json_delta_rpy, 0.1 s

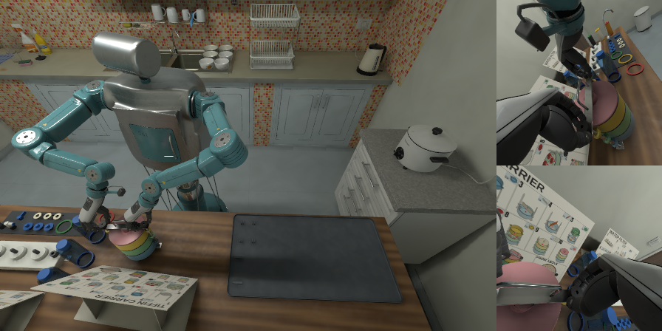R 482 -81 210, 0 0 -100, 92 -40 0, 20, tips 15 30 124, 21 65 125, 5 65 126. L 449 72 210, 0 0 -100, -68 74 0, 20, tips 15 -29 124, 21 -64 125, 4 -63 125. Base. Camera 773 548 991, -66 -13 -74, -19 98 0

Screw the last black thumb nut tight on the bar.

{"right": {"rotation": {"roll": 0.0, "pitch": 0.0, "yaw": 0.8}, "grip": 0.20, "thumb": {"thumb_x": 0.0, "thumb_y": -5.1, "thumb_z": 0.9}, "index": {"index_x": 0.1, "index_y": 3.9, "index_z": 1.0}, "middle": {"middle_x": 0.0, "middle_y": 2.9, "middle_z": 1.0}}, "left": {"rotation": {"roll": -0.2, "pitch": 0.2, "yaw": 0.3}, "thumb": {"thumb_x": 0.0, "thumb_y": 5.0, "thumb_z": 1.0}, "index": {"index_x": -0.1, "index_y": -4.1, "index_z": 1.0}, "middle": {"middle_x": 0.0, "middle_y": -2.0, "middle_z": 1.0}}}
